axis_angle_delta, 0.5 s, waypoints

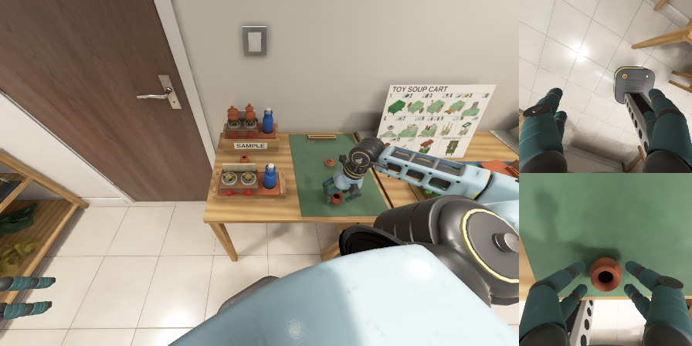R 265 -438 41, 0 0 -100, -47 -88 0, 53, tips 19 -35 131, 19 35 131, -19 35 131, -19 -35 131. L 291 330 259, 0 0 -100, 0 -100 0, 112, tips 19 66 131, 19 -66 131, -19 -66 131, -19 66 131. Base. Head -28 53. Camera 117 -35 593, 53 -29 -80, -47 -88 0

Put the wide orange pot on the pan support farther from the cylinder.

right position: 0.1 0.0 -1.6; rotation: 0.08 -1.00 0.04 0.2; gripper: 5.3; thumb: 0.0 0.0 0.0; index: 0.0 0.1 0.0; middle: 0.0 0.0 0.0; ring: 0.0 0.0 0.0
left position: 0.0 0.0 0.0
base: 0.0 0.0 0.0
head: 0.3 -0.5
